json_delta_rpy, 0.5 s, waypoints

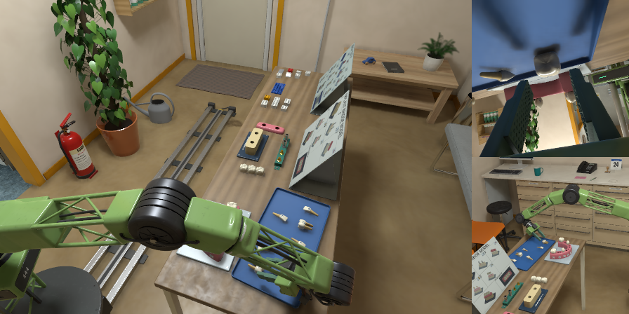R 933 -176 42, -61 55 -57, -67 -74 0, 44. Base. Camera 779 -595 913, 11 73 -68, 99 -15 0

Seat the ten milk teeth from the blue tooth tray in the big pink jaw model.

{"arm": {"position": {"x": -4.3, "y": 4.2, "z": -25.9}, "rotation": {"roll": -0.1, "pitch": 0.0, "yaw": 0.0}}, "base": {"forward": 0.0, "left": 0.1, "turn_left": 0.0}}
